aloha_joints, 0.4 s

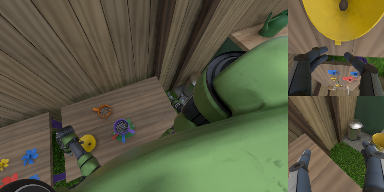R joints 71 -26 98 72 -64 21, 317 -483 125, 55 -59 -60, -78 -62 -10, 126, tips 0 -75 146, 12 74 147, -12 74 147. L joints 20 -7 93 -35 -103 -32, 369 425 90, 20 31 -93, -95 31 -10, 41, tips 0 30 145, 12 -29 146, -12 -28 146. Torso joints 722. Base. Camera 86 -30 987, 39 -22 -90, -49 -87 0
[0.349, -0.125, 1.624, -0.619, -1.791, -0.560, 0.33, 0.000, 0.030, 0.145, 0.012, -0.029, 0.146, -0.012, -0.028, 0.146, 1.246, -0.453, 1.717, 1.262, -1.111, 0.366, 1.00, 0.000, -0.075, 0.146, 0.012, 0.074, 0.147, -0.012, 0.074, 0.147, 0.722, 0.000, 0.000, 0.000]

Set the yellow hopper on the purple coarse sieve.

[0.349, -0.120, 1.583, -0.616, -1.759, -0.536, 0.33, 0.000, 0.030, 0.145, 0.012, -0.028, 0.146, -0.012, -0.028, 0.146, 1.246, -0.453, 1.718, 1.262, -1.110, 0.366, 1.00, 0.000, -0.075, 0.146, 0.012, 0.074, 0.147, -0.012, 0.074, 0.147, 0.722, 0.000, 0.000, 0.000]
